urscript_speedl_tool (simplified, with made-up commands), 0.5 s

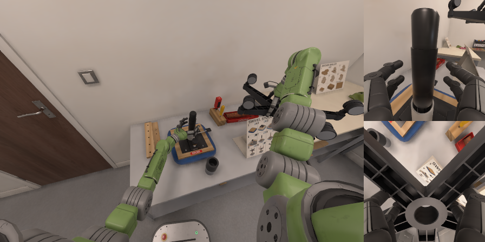R 489 430 516, 0 100 0, 43 0 90, 118, tips 17 -64 145, 18 70 144, -18 45 146, -18 -40 146. L 68 617 570, 69 -1 72, 72 0 -69, 88, tips 18 52 146, 18 -52 146, -18 -52 146, -18 51 146. Base. Camera 1552, 0 71 70, 100 0 0

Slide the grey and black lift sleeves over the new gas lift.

right: speedl(in_tool([0.000, 0.000, 0.000, 0.00, 0.00, 0.00]), a=5)
right: rq_move(46)
right: set_thumb([0.000, 0.000, 0.000])
right: set_index([0.000, 0.000, 0.000])
right: set_middle([0.000, 0.000, 0.000])
right: set_ring([0.000, 0.000, 0.000])
left: speedl(in_tool([0.001, 0.002, -0.026, 0.00, 0.00, 0.00]), a=5)
left: rq_move(74)
left: set_thumb([0.002, 0.000, 0.001])
left: set_index([0.000, 0.000, 0.000])
left: set_middle([0.000, 0.000, 0.000])
left: set_ring([0.000, 0.000, 0.000])
set_base([0.000, 0.000, 0.000])
